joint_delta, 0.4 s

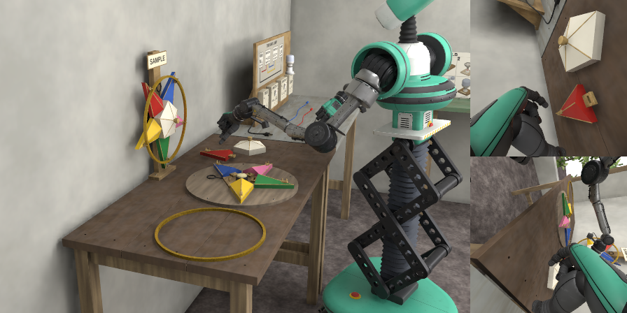R joints 38 56 -60 123 70 -39 -73, 410 -47 94, 61 22 -76, -35 94 -1, 45, tips 16 6 124, 15 88 126, 7 43 74, -9 40 66, -21 39 59. L joints 25 31 -5 87 37 -55 -59, 619 365 94, 46 42 -78, -67 74 1, 52, tips 14 -1 125, 15 -92 125, 6 -43 74, -10 -40 66, -21 -39 59. Torso joints 297. Base. Camera -756 1873 720, 62 -72 -33, -76 -65 0

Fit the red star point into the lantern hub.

R500500500500500500500499t500500500i500500500m500500500r500500500l500500500 L566515459361751514180499t500500500i500500500m500500500r500500500l500500500 B500500500
